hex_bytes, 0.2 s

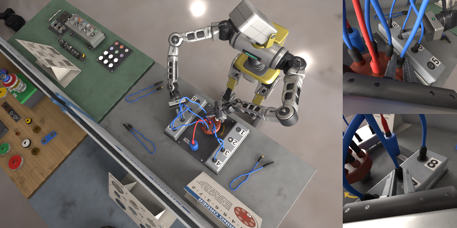R -164 1446 529, 22 45 -87, -97 0 -25, 16. L -3 1405 525, -87 49 -3, -4 0 100, 16. Base. Camera 1539, -15 92 35, 99 16 0

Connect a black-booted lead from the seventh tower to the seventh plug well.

800800800800800800FFF8207FF7EF80281E805FEF800800800
